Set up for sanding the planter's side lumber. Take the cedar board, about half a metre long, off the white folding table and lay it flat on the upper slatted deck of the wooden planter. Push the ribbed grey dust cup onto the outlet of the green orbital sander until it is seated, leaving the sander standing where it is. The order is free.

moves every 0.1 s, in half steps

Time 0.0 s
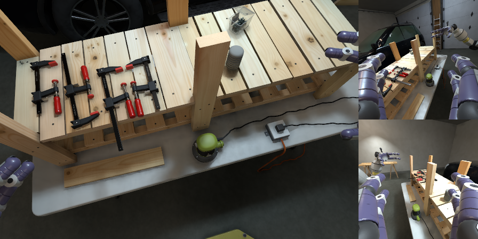C566 R596611321401507510509497599202t529383735i529616735m471616735r471384735e734686246 L434613251568507573570521432202t529617735i529383734m471383734r471617734e404714149

Rt500501500i500499500m500499500r500501500
R498504504500502500500t500512500i500488500m500488500r500512500
R493508507500504500500
R486518517498508498500t500510499i500489499m500489499r500511499
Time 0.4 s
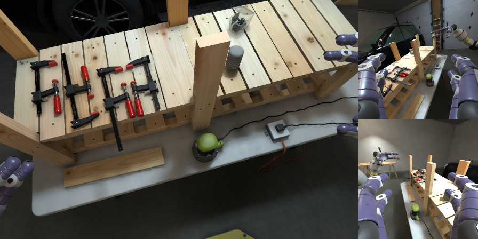C566 R595612322401507511511497599184t529395735i529605735m471605735r471395735e734686245 L434613251568507573570521432202t529617735i529383734m471383734r471617734e404714149

R479528528498514498500t500506499i500490499m500490499r500510499
R469540541496520496500t500505500i500489500m500489500r500511500
R460550550496526496500t500506500i500488500m500488500r500512500
R454556555496530496500t500508500i500488500m500488500r500512500
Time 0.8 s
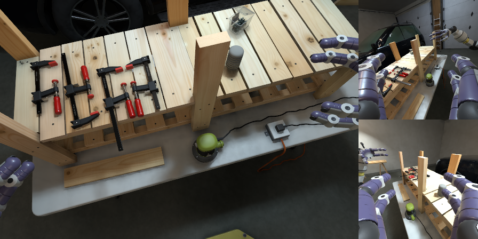C566 R588622332404511525525499597162t529403734i529591735m471591735r471409735e733687246 L434613251568507573570521432202t529617735i529383734m471383734r471617734e404714149

R452558555496532496500t500508500i500488500m500488500r500512500
R451562559495534493500t500508500i500488500m500488500r500512500e475516507
R451562561497534494500t500509500i500488500m500488500r500512500e459526512
R451560559497534494500t500509500i500488500m500488500r500512500e442534514
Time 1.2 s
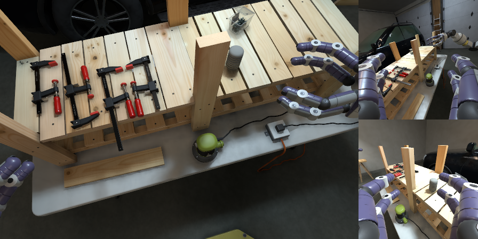C566 R578635345412516545546500589135t529415734i529575734m471575734r471425734e728690247 L434613251568507573570521432202t529617735i529383734m471383734r471617734e404714149

R451560559497534494500t500510500i500488500m500488500r500512500e426542514
R451558559497534494500t500510500i500488500m500488500r500512500
R449562563495536493500t500510500i500488500m500488500r500512500
R449560561495536493500t500510500i500489500m500489500r500511500
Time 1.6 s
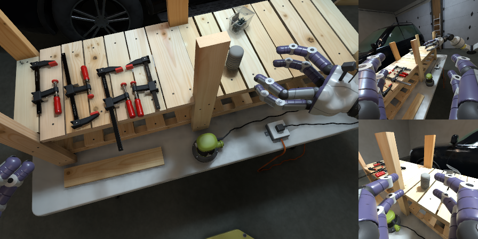C566 R569646357423520561562501578111t529426734i529562734m471562734r471438734e711698251 L434613251568507573570521432202t529617735i529383734m471383734r471617734e404714149

R449558559497534494500t500511500i500495500m500495500r500505500
R454554553496530496500t500512500i500496500m500496500r500504500
R463544544496526496500t500512500
R475530529498520496500t500502500i500493500m500493500r500507500
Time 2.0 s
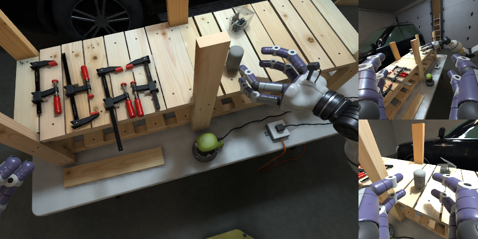C566 R561657369437525573576501565089t529441734i529556734m471556734r471444734e692706252 L434613251568507573570521432202t529617735i529383734m471383734r471617734e404714149

R482520518500514498500t500509498i500482497m500482497r500518497
R489512511500510498500t500504499i500495499m500495499r500505499
Rt500502501i500506501m500506501r500494501
hold
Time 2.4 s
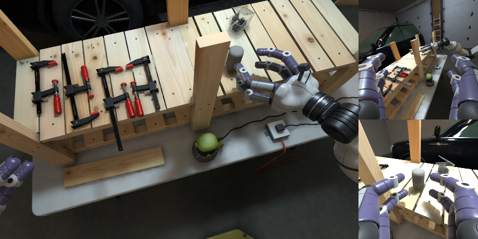C566 R558660372443526578580500560080t529445734i529551734m471551734r471449734e685708252 L434613251568507573570521432202t529617735i529383734m471383734r471617734e404714149

Rt500499501
Rt500501500i500501500m500501500r500499500
R498502504t500503499i500496499m500496499r500504499
R495506510t500506499i500491499m500491499r500509499
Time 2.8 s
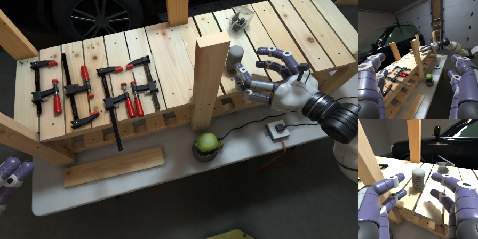C566 R558660372443526578580500559081t529446734i529553734m471553734r471447734e684708252 L434613251568507573570521432202t529617735i529383734m471383734r471617734e404714149

R488512521t500502500i500497500m500497500r500503500e484502502
R479518530t500499501i500503501m500503501r500497501
R472520537
R469520541t500501500i500499500m500499500r500501500
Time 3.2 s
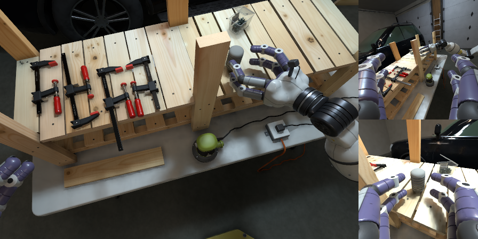C566 R553664379443526578580500560079t529447735i529552735m471552735r471448735e680707253 L434613251568507573570521432202t529617735i529383734m471383734r471617734e404714149

R472518539t500503499i500495499m500495499r500505499
R474514533t500511498i500483497m500483497r500517497
R481510524t500504499i500495499m500495499r500505499
R488506515t500512498i500485497m500485497r500515497
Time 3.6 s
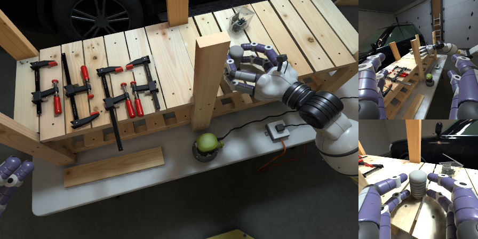C566 R549667385443526578580500560060t529455733i529541733m471541733r471459733e675705256 L434613251568507573570521432202t529617735i529383734m471383734r471617734e404714149

R495502508t500498502i500506502m500506502r500494502
Rt500497502i500507502m500507502r500493502
Rr500490502
Rt500508500i500492501m500493501r500507501
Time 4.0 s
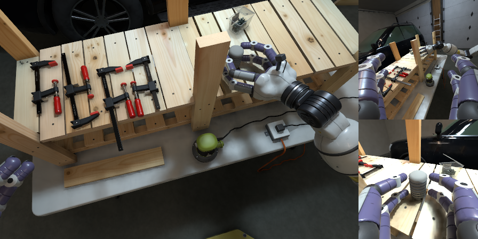C566 R548667386443526578580500559066t529454735i529546735m471546735r471454735e675705256 L434613251568507573570521432202t529617735i529383734m471383734r471617734e404714149

R500500500t500504499i500496499m500496499r500504499
Rt500511497i500484496m500484496r500517496
Rt500505500i500495500m500495500r500505500
Rt500503501
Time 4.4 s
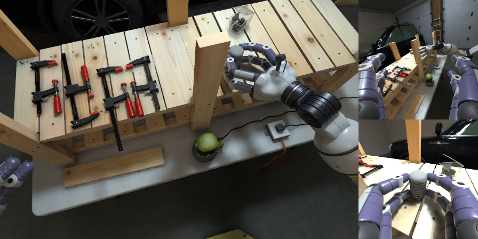C566 R548667386443526578580500559047t529463734i529536734m471537734r471463734e674705256 L434613251568507573570521432202t529617735i529383734m471383734r471617734e404714149

Rt500504500i500493499m500493499r500507499
Rt500513495i500479493m500479493r500521493
Rt500521492i500468488m500468488r500532488
Rt500519493i500471489m500471489r500530489
Rt500519493i500470489m500470489r500530489
R500498500
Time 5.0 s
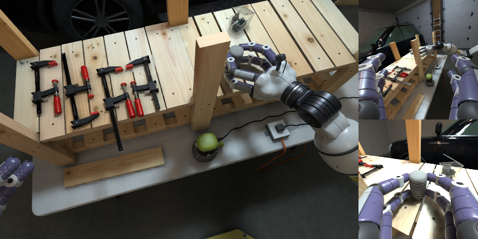C566 R548667386443526578580500559043t529465734i529534733m471534733r471465733e674705256 L434613251568507573570521432202t529617735i529383734m471383734r471617734e404714149

R502488498i500470488m500469488r500531488
R502478496t500520492
R505466494
R505464494
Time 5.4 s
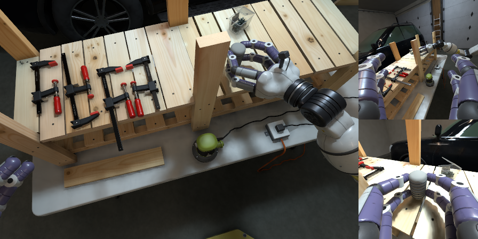C566 R549662386443526578580500559043t529465733i529534733m471534733r471465733e675704258 L434613251568507573570521432202t529617735i529383734m471383734r471617734e404714149

R505470494
R502480496e496496504
R500490498
hold
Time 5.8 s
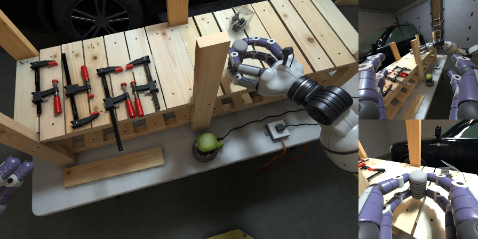C566 R549658385443526578580500559043t529465733i529534733m471534733r471465733e674702259 L434613251568507573570521432202t529617735i529383734m471383734r471617734e404714149

hold
R502498496498502502500 L504504502500500502500t500493500i500507500m500507500r500493500
R503496488496504504500 L509510507498500504500t500488500i500512500m500512500r500488500
R507492477489508505500 L519520514495502506500t500489500i500512500m500512500r500488500
R510488465485512506500e497494506 L526528521495502508500t500492500i500511500m500511500r500489500
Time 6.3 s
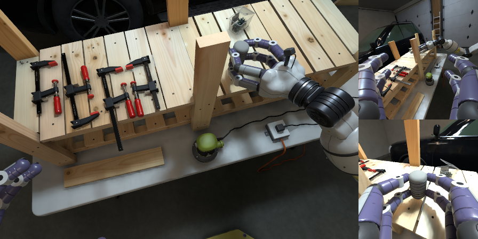C566 R550658382444528578582504557043t529465733i529534733m471534733r471465733e673703258 L436615252569510572569521431185t529605735i529395735m471395735r471605735e404714149

R511484453481516508500e540454535 L533538528495504511500t500494500i500511500m500511500r500489500
R516484445477520510500e559432549 L541544533493504513500t500495500i500511500m500511500r500489500
R520486442473522511500e539438545 L544548537490504515500t500494500i500511500m500511500r500489500
R517494439468520513500e509460531 L544550537490502517500t500493500i500511500m500511500r500489500
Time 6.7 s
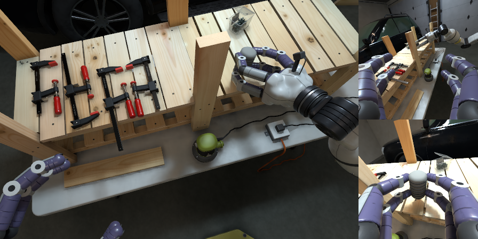C566 R554655372453535581588518543043t529465733i529534733m471534733r471465733e680695264 L444624259570519569565524428163t529597735i529409735m471409735r471591735e403713149

R517498439468520513500e487474523 L548552539490502517500t500492500i500511500m500511500r500489500
R518504444469520511500e474484515 L548550537490504517500t500491500i500511500m500511500r500489500
R516510445469520511500e472484515 L546552537490504517500t500491500i500512500m500512500r500489500
R514518445469522511500e487470523 L546554539490502517500t500491500i500512500m500512500r500488500
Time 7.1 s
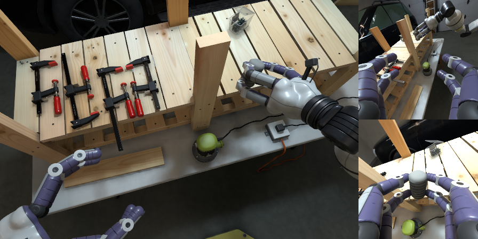C566 R558656359460547579590535525043t529465733i529534733m471534733r471465733e678692267 L454636267569532565559526424137t529586735i529423735m471423735r471577735e398709149

R516528449469524509500e507458529 L548552539492502517500t500491500i500512500m500512500r500488500
R515534455469524509500e515452530 L548550537492502517500t500491500i500511500m500511500r500488500
R514540459469522511500e519452528 L546550539492504517500t500490500i500505500m500505500r500495500
R514548461469522511500e521456524 L546552537490504515500t500490500i500504500m500504500r500496500
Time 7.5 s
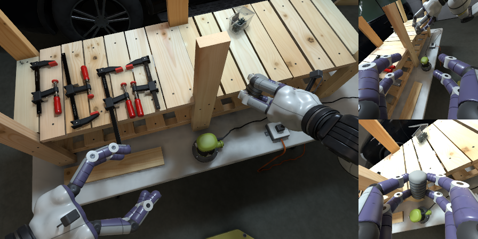C566 R561663349469559574589546501043t529465733i529534733m471534733r471465733e680685271 L464648275566544561554528421112t529574735i529436735m471436735r471564735e391702152

R514554465469522511500e524458523 L548552539490502515500t500490500
R511556469469520511500e522462519 L548550539492502517500t500499500i500504500m500504500r500496500
R511562471467520510500e524464517 L548550539492504517500t500493499i500516498m500516498r500484498
R513566477466522512500e527466513 L548550539492504515500t500497500i500503500m500503500r500497500
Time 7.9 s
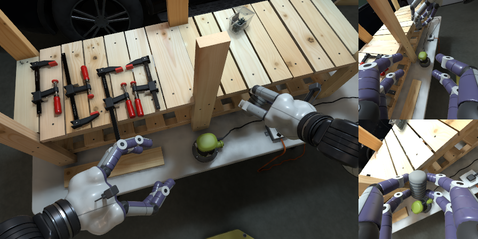C566 R564674342474569567583551480043t529465733i529534733m471534733r471465733e685678275 L473658283562555556549528417102t529567735i529439735m471439735r471561735e383692160

R512570479468522513500e529468511 L548552539492504515500t500488499i500511499m500511499r500489499
R510568483468520513500e531470509 L548550539492502515500t500499500i500492501m500492501r500508501
R512572485468520513500e528478505 L548550539492502515500
R511572489468520513500t500519493i500470489e513506493 L548550539494504515500
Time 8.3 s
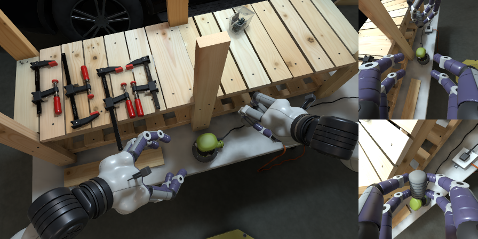C566 R567691337478581554571551452043t529465733i529534733m471534733r471465733e691673276 L485672292556567549542528414093t529560734i529442735m471442735r471558735e379683175

R509572491470520513500 L548550539494506515500
R507574493470522513500 L550550542492504515500e534512592
R509578495470522513500 L550550542492504515500r500501500
R509578495472522513500 L552552540492504515500
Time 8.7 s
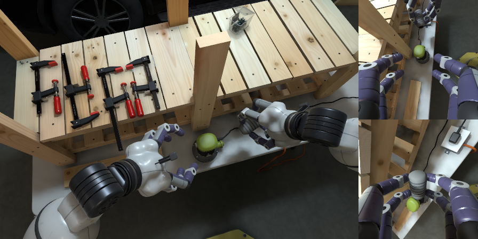C566 R568707335478589539557544431043t529465733i529534733m471534733r471465733e690681272 L494683300549576543536527411097t529561734i529439735m471439735r471561735e385684193

R507576495474522513500 L550552542492504515500
R507578495474522513500 L550552542492502515500
R508578497474522513500 L550552542492502515500
R508578497474522513500 L550552542492504517500e562516579
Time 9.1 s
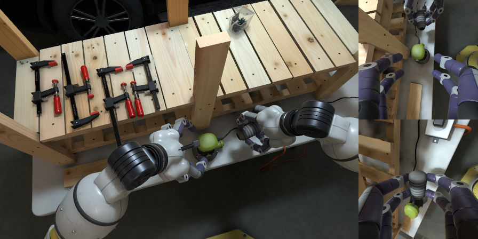C566 R570724334474594524541533415043t529465733i529534733m471534733r471465733e690690266 L504695308542583536530525408097t529562734i529439735m471439735r471561735e395687211

R504576500479520512500 L546552539492504515500e561516571
R498574502483518510500 L540550535495502511500e551514552
R492566503489514509500 L533548528497500510500e540514535
R487562505493508505500 L529546525499500506500
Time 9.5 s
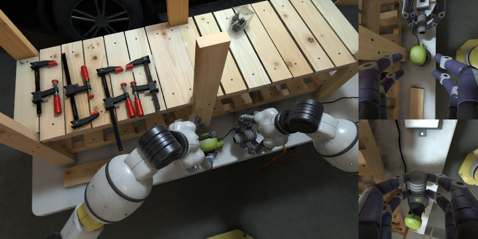C566 R569739333470594513527522406043t529465733i529534733m471534733r471465733e688697261 L513706315534589530525522406097t529562734i529439735m471439735r471561735e407690223

R485554506498504502500 L522544519
R483540506 L513534513502500500500
R485524504 L507522509
R494514503 L506512505
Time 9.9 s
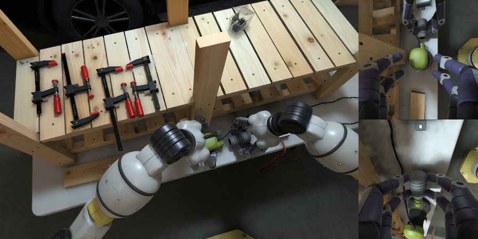C566 R566749335469595512526520405043t529465733i529534733m471534733r471465733e685700260 L516713319533590530525522406097t529562734i529439735m471439735r471561735e410692225

R498506502t500523493i500468488m500467488r500533488e497510494 L502506500
Re497508494 L500502500
R500500500
hold
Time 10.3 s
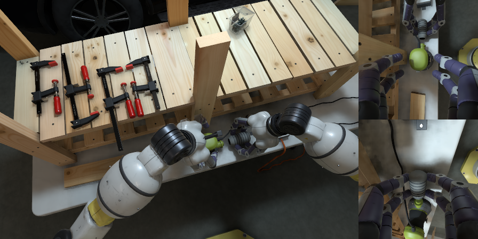C566 R566750335469594513525521406043t529465734i529534733m471534733r471465733e684701259 L517714319533589531525523406097t529562734i529439735m471439735r471561735e410693224

hold
R498500500 L502506500
L504512502
R496500500 L507524507
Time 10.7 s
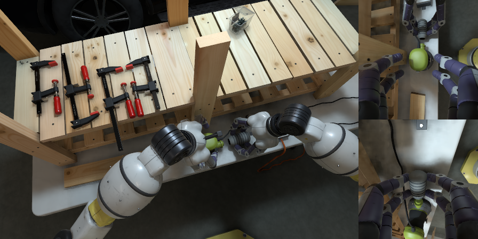C566 R565750335469594513525521406043t529465734i529534733m471534733r471465733e684701259 L517716319533589531525523406097t529562734i529439735m471439735r471561735e410693224

R494500499 L511532511t500495500i500505500m500505500r500495500
R492500499 L513538513e516518498
R492500497 L513538513t500495500r500495500e519520496
R492500497 L515536510t500495500i500507499m500507499r500493499
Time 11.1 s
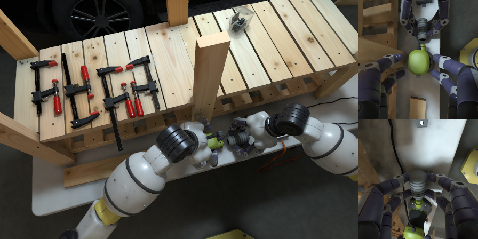C566 R564750335469594513525521406043t529465734i529534733m471534733r471465733e683701259 L520723322533589530525522406088t529557734i529443735m471443735r471557735e413697223

R490500497500500502500 L511530509500498500500t500497500i500504500m500504500r500496500
R490500497 L507522507t500488500i500512500m500512500r500488500
R492500497 L504512504t500488500i500512500m500512500r500488500
R492498499500500500500 Lt500488500i500512500m500512500r500488500
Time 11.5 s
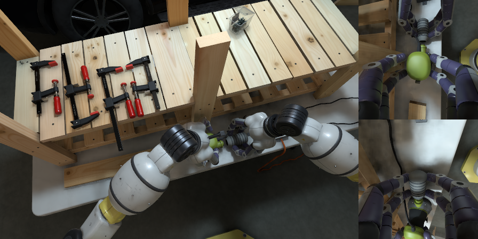C566 R562750334469594512525521405043t529465734i529534733m471534733r471465733e682701259 L521728323533590530525522406066t529546735i529454735m471454735r471546735e415698223

R490500499 L500500500t500496498i500506498m500506498r500494498
R490500499 Lt500487496i500517495m500519495r500483495
R492500497 Lt500478493i500530490m500531489r500471490
R494498497 Lt500477493i500530490m500532489r500470490
